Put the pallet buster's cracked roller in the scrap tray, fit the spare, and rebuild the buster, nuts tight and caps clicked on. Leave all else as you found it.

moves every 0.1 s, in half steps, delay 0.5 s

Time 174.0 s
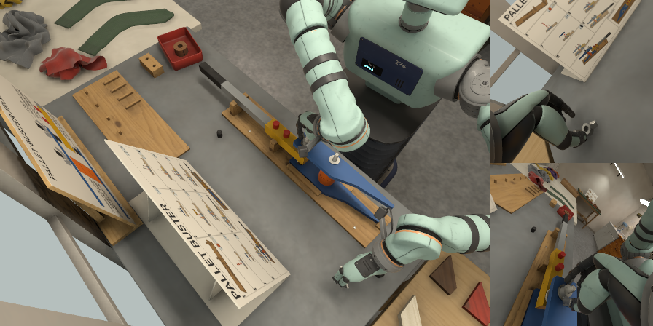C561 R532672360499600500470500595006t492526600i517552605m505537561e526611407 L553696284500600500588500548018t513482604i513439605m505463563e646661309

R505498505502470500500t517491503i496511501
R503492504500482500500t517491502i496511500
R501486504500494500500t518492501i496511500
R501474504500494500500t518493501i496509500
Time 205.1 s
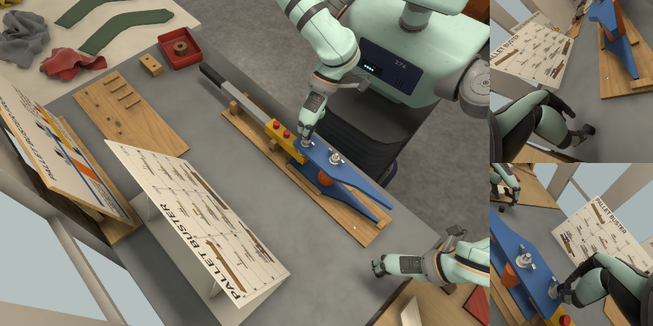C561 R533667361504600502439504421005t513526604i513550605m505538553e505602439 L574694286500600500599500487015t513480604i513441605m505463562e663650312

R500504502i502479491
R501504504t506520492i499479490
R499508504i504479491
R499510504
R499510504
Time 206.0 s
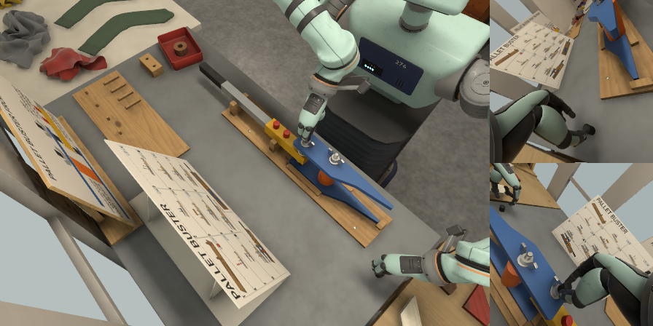C561 R534668361504600502439503421004t513527604i513550605m505538553e505602438 L575694287500600500599500487015t513480604i513441605m505463562e663650312

R499494504
R499492504
R499492504
R501492504t503516494i503484494
Rt501506498i501495498
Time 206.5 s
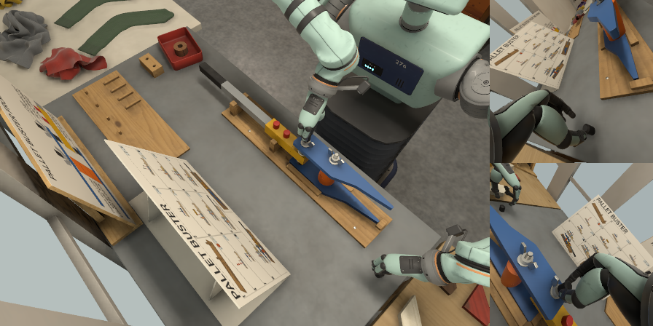C561 R534668361504600502439503421004t513527604i513549605m505538553e505602438 L574694287500600500599500487015t513480604i513441605m505463562e663650312

R501494504t500499500i500501500
Rt500499500
Rt500499500i500502500
Rt500498500i500502500
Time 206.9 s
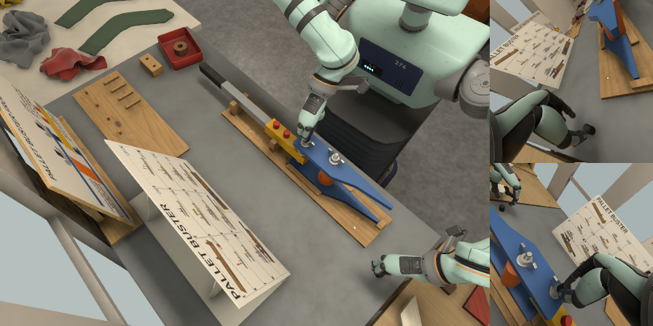C561 R533668361504600502439504421004t514527604i513549605m505538553e505602439 L574694286500600500599500487015t513480604i513441605m505463562e663650312

Rt500495500i499506500m500500501
Rt499493500i499508500m500500502
Rt500495500m500499506
Rt500498500m500499504
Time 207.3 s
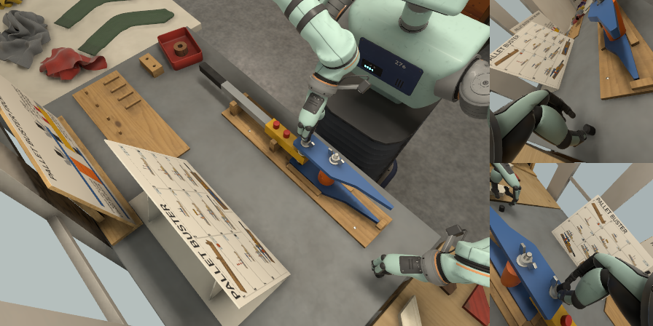C561 R534667361504600502439504421007t513525604i513551606m505538553e505602439 L574694287500600500599500487015t513480604i513441605m505463562e663649312

Rm500499505
Rm500500505 L501500504
L501510504
Rm500500502 L500518502
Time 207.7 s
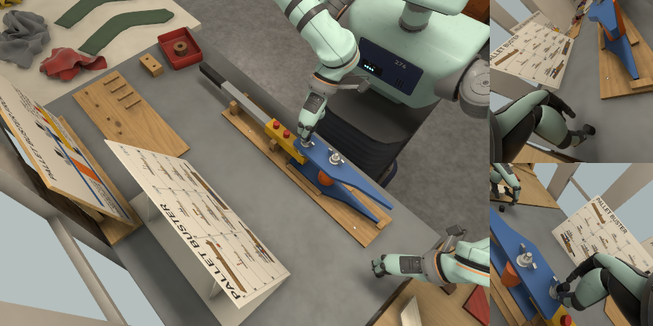C561 R533667361504600502439504421014t513521604i513557606m505538554e505602439 L574694287500600500599500487015t513480604i513441605m505463562e663650312

Rm500500501 L500524502
L500526502
L500520502
L501512504t500496500i500503500
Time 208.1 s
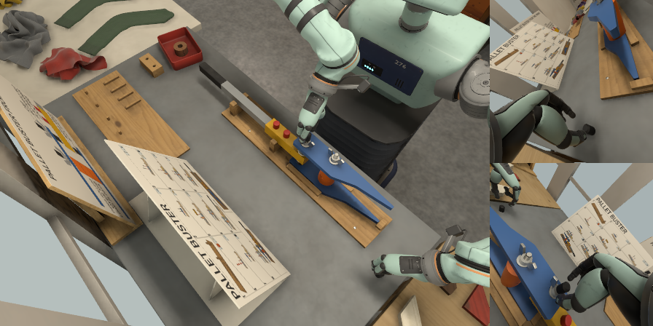C561 R534667361504600502439504421017t513518604i512561606m505536560e505602439 L574694287500600500599500487015t513480604i513441605m505463562e663650312

L501506504
Lt500496500i500503500
Lt500496500i500503500
Li500503500
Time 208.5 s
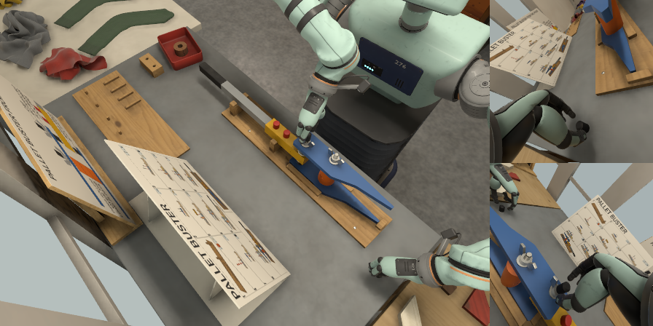C561 R534667361504600502439504421017t513519604i512561606m505536562e505602439 L574700286500600500599500487015t513480604i513441605m505463562e663652312

Lt500497500i500503500
Lt500497500i500503500
Lt500497500i500503500
Lt499500500i499500500
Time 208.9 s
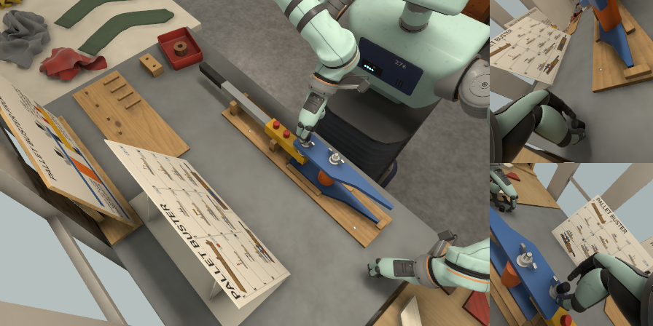C561 R534667361504600502439504421017t513519604i512561606m505536562e505602439 L574702287500600500599500487009t513476604i513444605m505463562e663653312

Lt500496499i500504499m500500499
Lt501492497i501508497m500500497
R499492504 L500492502
R499482504 L501480504t501491498i501508498m500500497
R500468502 L501464504m500500497
R501454504 L501444504
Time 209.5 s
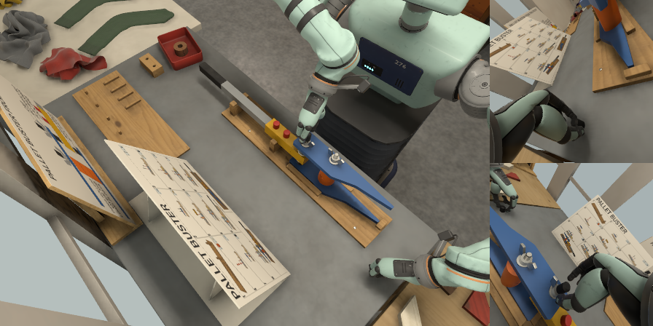C561 R534667361504600502439504421017t513519604i512561606m505536562e505602439 L574702287500600500599500487005t513473605i513446605m505463562e663653312

R490456512t500498500i501502499 L501424504m500500497e494470501
R473470526 L501404504
R457486538t500496500i500504500 L497396508
R450496544500500502500t500496500 L493398519i501509497m500500498
